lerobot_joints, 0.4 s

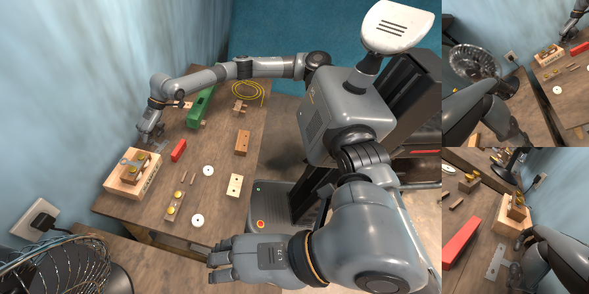R joints 73 27 -56 67 79 -61 -10, 703 31 34, -1 -1 -100, 54 84 -1, 14, tips 18 25 108, 26 67 108, 6 44 75, -13 41 67. L joints -22 73 65 126 91 -98 17, 377 475 248, 0 0 -100, -100 0 0, 96, tips 17 13 122, 29 -106 123, 6 -107 125, -18 -107 121. Torso joints 552. Base. Camera 448 554 674, -1 -62 -78, -100 -6 6
{"right_j1.pos": 73.4, "right_j2.pos": 27.4, "right_j3.pos": -56.5, "right_j4.pos": 66.6, "right_j5.pos": 79.0, "right_j6.pos": -60.7, "right_j7.pos": -9.6, "right_grip.pos": 14, "right_thumb_x.pos": 17.5, "right_thumb_y.pos": 25.2, "right_thumb_z.pos": 108.1, "right_index_x.pos": 25.8, "right_index_y.pos": 66.6, "right_index_z.pos": 108.5, "right_middle_x.pos": 5.6, "right_middle_y.pos": 43.9, "right_middle_z.pos": 75.1, "right_ring_x.pos": -13.2, "right_ring_y.pos": 40.8, "right_ring_z.pos": 66.8, "left_j1.pos": -22.2, "left_j2.pos": 73.3, "left_j3.pos": 64.8, "left_j4.pos": 126.2, "left_j5.pos": 90.7, "left_j6.pos": -97.9, "left_j7.pos": 17.4, "left_grip.pos": 100, "left_thumb_x.pos": 16.9, "left_thumb_y.pos": 12.7, "left_thumb_z.pos": 121.9, "left_index_x.pos": 29.1, "left_index_y.pos": -106.0, "left_index_z.pos": 123.5, "left_middle_x.pos": 5.6, "left_middle_y.pos": -106.9, "left_middle_z.pos": 124.6, "left_ring_x.pos": -18.0, "left_ring_y.pos": -107.0, "left_ring_z.pos": 121.0, "t1.pos": 551.6, "forward.pos": 0.0, "left.pos": 0.0, "turn_left.pos": 0.0}

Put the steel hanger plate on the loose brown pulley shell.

{"right_j1.pos": 72.5, "right_j2.pos": 27.3, "right_j3.pos": -56.9, "right_j4.pos": 67.0, "right_j5.pos": 78.1, "right_j6.pos": -59.8, "right_j7.pos": -8.8, "right_grip.pos": 15, "right_thumb_x.pos": 17.5, "right_thumb_y.pos": 24.8, "right_thumb_z.pos": 107.9, "right_index_x.pos": 25.7, "right_index_y.pos": 67.4, "right_index_z.pos": 108.8, "right_middle_x.pos": 5.6, "right_middle_y.pos": 44.4, "right_middle_z.pos": 75.2, "right_ring_x.pos": -13.1, "right_ring_y.pos": 40.8, "right_ring_z.pos": 66.9, "left_j1.pos": -22.2, "left_j2.pos": 73.3, "left_j3.pos": 64.8, "left_j4.pos": 126.2, "left_j5.pos": 90.7, "left_j6.pos": -97.9, "left_j7.pos": 17.4, "left_grip.pos": 100, "left_thumb_x.pos": 16.9, "left_thumb_y.pos": 12.7, "left_thumb_z.pos": 121.9, "left_index_x.pos": 29.1, "left_index_y.pos": -106.0, "left_index_z.pos": 123.5, "left_middle_x.pos": 5.6, "left_middle_y.pos": -106.9, "left_middle_z.pos": 124.6, "left_ring_x.pos": -18.0, "left_ring_y.pos": -107.0, "left_ring_z.pos": 121.0, "t1.pos": 551.6, "forward.pos": 0.0, "left.pos": 0.0, "turn_left.pos": 0.0}
